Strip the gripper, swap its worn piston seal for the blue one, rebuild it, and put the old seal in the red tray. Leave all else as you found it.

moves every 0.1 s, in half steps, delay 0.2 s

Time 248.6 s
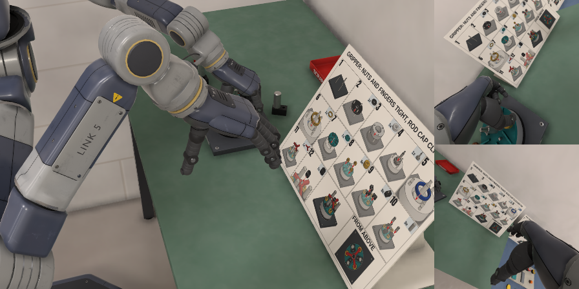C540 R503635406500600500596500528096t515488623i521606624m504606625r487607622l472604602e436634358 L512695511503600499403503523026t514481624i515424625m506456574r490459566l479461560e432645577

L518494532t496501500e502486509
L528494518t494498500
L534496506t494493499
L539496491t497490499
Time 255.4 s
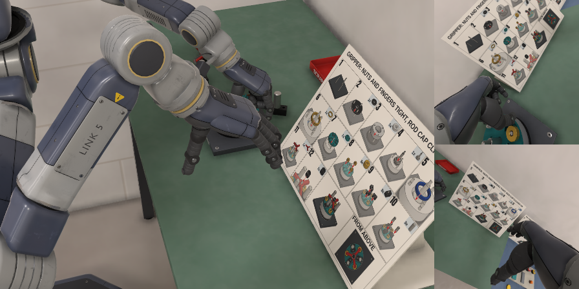C540 R503635406500600500596500528096t515488623i521606624m504606625r487607622l472604602e436635358 L517694509503600499403503524024t515479624i515424625m506456574r490459566l479461560e436642575

L483500542
L505498537t498502501e490486516
L519496529t495501501e505482509
L528496516t494498500
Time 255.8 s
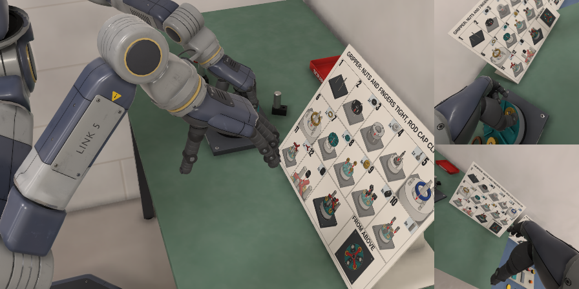C540 R503634406500600500596500528096t515488623i521606624m504606625r487607622l472604602e436635358 L510695516503600499403503524029t519484624i515424625m506456574r490459566l479461560e428645580

L531498506t494494500
L527500511t496489499
L515502521t499488499
L482500520t501492499
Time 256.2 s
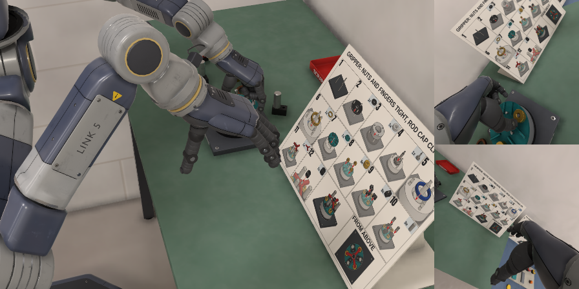C540 R503634406500600500596500528096t515488623i521606624m504606625r487607622l472604602e437635358 L515694519502600499403503523035t512490625i515424625m506456574r490459566l479461560e431642580

L451498512t502500500
L446500490501500502500t503502500e478506511
L457504470502500506500
L480504475t501502500
